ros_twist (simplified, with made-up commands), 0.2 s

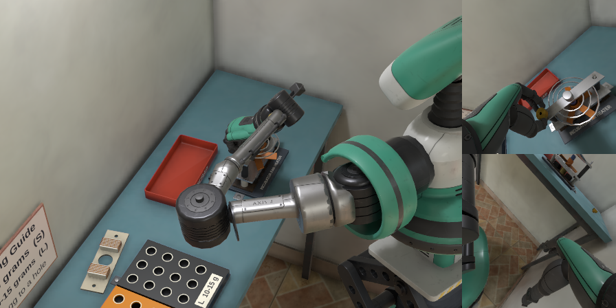R 262 -200 693, 0 0 -100, 71 71 0, 96, tips 15 -12 123, 21 106 124, 4 106 125, -12 107 122, -28 104 102. L 434 206 925, 0 0 -100, -90 -43 0, 18, tips 14 -29 124, 24 -62 125, 6 -63 126, -10 -43 56, -22 -42 51. Base. Camera -554 938 2123, 59 -41 -70, -57 -82 0

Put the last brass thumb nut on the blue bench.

right_twist: {linear: {x: 0.000, y: 0.000, z: 0.000}, angular: {x: 0.00, y: 0.00, z: 0.00}}
right_gripper: {position: 0.096}
right_thumb: {thumb_x: 0.000, thumb_y: 0.000, thumb_z: 0.000}
right_index: {index_x: 0.000, index_y: 0.000, index_z: 0.000}
right_middle: {middle_x: 0.000, middle_y: 0.000, middle_z: 0.000}
right_ring: {ring_x: 0.000, ring_y: 0.000, ring_z: 0.000}
right_little: {little_x: 0.000, little_y: 0.000, little_z: 0.000}
left_twist: {linear: {x: -0.006, y: 0.016, z: 0.056}, angular: {x: 0.00, y: 0.00, z: -0.13}}
left_gripper: {position: 0.003}
left_thumb: {thumb_x: 0.000, thumb_y: 0.000, thumb_z: 0.000}
left_index: {index_x: 0.000, index_y: 0.000, index_z: 0.000}
left_middle: {middle_x: 0.000, middle_y: 0.000, middle_z: 0.000}
left_ring: {ring_x: 0.000, ring_y: 0.000, ring_z: 0.000}
left_little: {little_x: 0.000, little_y: 0.000, little_z: 0.000}
cmd_vel: {linear: {x: 0.000, y: 0.000}, angular: {z: 0.00}}
